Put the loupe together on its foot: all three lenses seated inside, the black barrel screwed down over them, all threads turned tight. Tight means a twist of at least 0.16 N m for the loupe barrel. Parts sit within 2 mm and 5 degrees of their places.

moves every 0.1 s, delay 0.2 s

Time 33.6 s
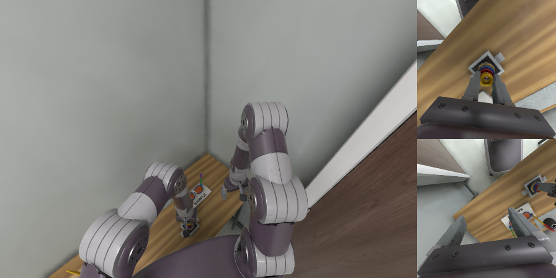C544 R531680341500600499405500468094e532554323 L475720321500600500400500508029e471593309

hold
hold
L499500499500500500514
hold
hold
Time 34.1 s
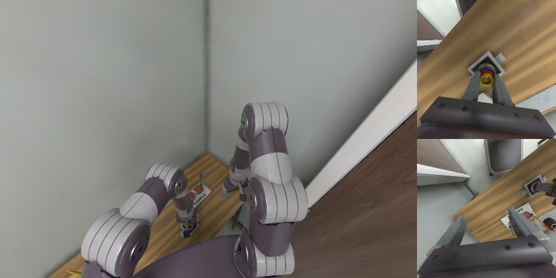C544 R531680341500600499405500468094e532554323 L475721321500600500400500508029e471595310

hold
hold
L500499498
hold
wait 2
L500492499
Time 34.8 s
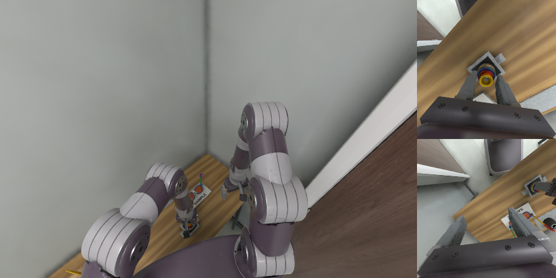C544 R531680341500600499405500468094e532554323 L475721321500600500400500508043e471595309

L498484500
L488479503500497500500
L476479506500494500527
L466486511499491500500
L460494516499490500500
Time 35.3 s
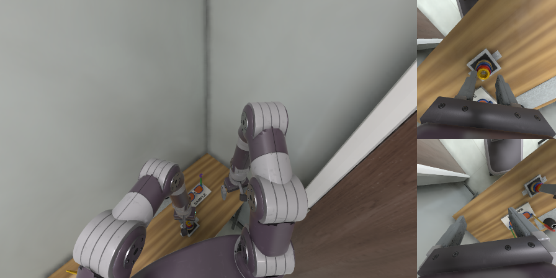C544 R530680341500600499405500468094e532554323 L472715322500600500400500505043e468590309

L459498521500489500500
L462500524500488500500
L465502527500488501500
L467504530501489501500
L471505533501489501500
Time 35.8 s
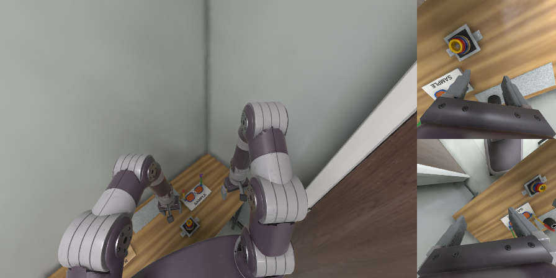C544 R531680340500600499405500468094e532554323 L451713335501600499401501483070e449589313

L475506536500489501500
L480507539500489500500
L483508540501489500500
L487509538501489501500
L491510533501489501500
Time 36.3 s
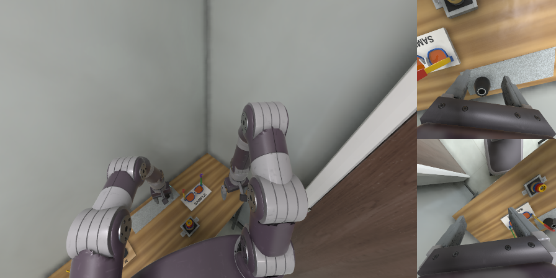C544 R531680340500600499405500468094e532554323 L439716353501600499406501465070e441597317

L495510523501490500500
L498508512501492500500
L500504505
hold
hold
